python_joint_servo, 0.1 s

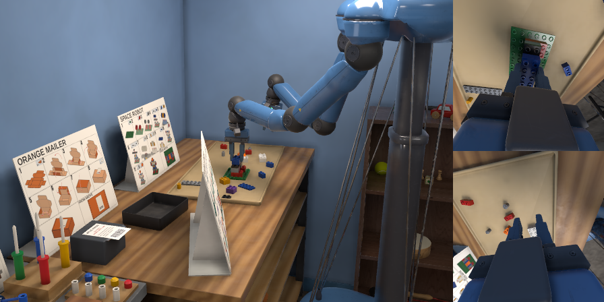R joints 40 12 112 0 -114 53, 413 -491 136, 13 -10 -99, -99 3 -13, 30. L joints -41 40 57 0 -97 -52, 520 -161 83, 0 0 -100, -100 4 0, 30. Torso joints 715. Base. Camera 251 1839 706, 15 -95 -28, -99 -15 0
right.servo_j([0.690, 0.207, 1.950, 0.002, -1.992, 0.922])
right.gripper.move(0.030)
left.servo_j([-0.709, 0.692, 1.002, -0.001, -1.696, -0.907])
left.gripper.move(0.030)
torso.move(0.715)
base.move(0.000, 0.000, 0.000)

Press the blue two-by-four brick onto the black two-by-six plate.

right.servo_j([0.689, 0.210, 1.941, 0.001, -1.989, 0.922])
left.servo_j([-0.708, 0.702, 0.953, 0.000, -1.661, -0.908])
left.gripper.move(0.000)
